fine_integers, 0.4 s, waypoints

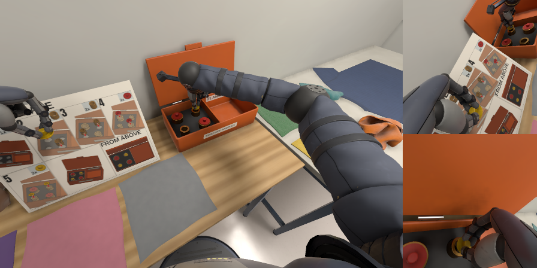R 653 -59 952, 0 0 -100, 94 -33 0, 6, tips 15 36 124, 23 57 124, 6 56 125, -10 43 56, -22 42 51. L 418 325 1113, 0 0 -100, -94 34 0, 5, tips 15 -35 124, 24 -53 126, 6 -56 124, -10 -43 56, -22 -42 50. Base. Head -8 50. Camera 126 -10 1386, 64 -9 -77, -14 -99 0
65290,-5914,95204,25620,18113,19,555,1499,3555,12395,2297,5669,12422,607,5550,12493,-993,4332,5553,-2192,4223,5105,41842,32490,111256,-18050,25679,-40,515,1508,-3469,12400,2355,-5347,12558,649,-5620,12421,-999,-4259,5576,-2201,-4209,5048,0,0,0,-1385,8740

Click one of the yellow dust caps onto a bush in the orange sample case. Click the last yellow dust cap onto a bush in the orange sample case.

65376,-5891,94365,25626,18116,33,0,1424,4918,11910,2213,5250,12293,554,4693,12057,-1024,4275,5564,-2134,4177,5111,41837,32484,111223,-18048,25682,-34,0,1671,-4544,12088,2207,-4605,12245,619,-5149,12216,-1031,-4200,5598,-2131,-4125,5085,1,-5,2,-1376,8733
